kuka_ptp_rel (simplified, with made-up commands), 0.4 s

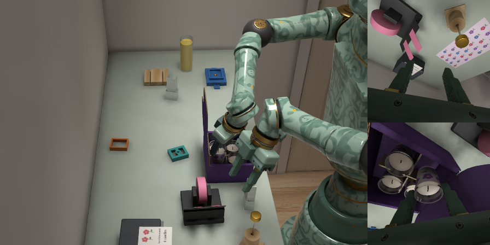R joints 100 -5 -108 76 -131 102 -83, 505 30 111, 24 -24 -94, 72 69 1, 47. L joints 132 52 -125 123 104 -89 121, 484 275 227, 39 18 -90, -42 91 0, 52. Torso joints 323. Base. Camera 686 1130 1170, -5 -76 -65, -100 6 0

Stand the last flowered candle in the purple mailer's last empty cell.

R: PTP_REL {A1 -4.04, A2 -0.85, A3 -1.93, A4 -2.18, A5 -1.55, A6 -3.31, A7 1.92}
R: GRIP(41.7)
L: PTP_REL {A1 0.19, A2 0.09, A3 -0.04, A4 0.35, A5 0.02, A6 -0.13, A7 0.28}
SET_base({forward -0.1, left 0.1, turn_left 0.01})
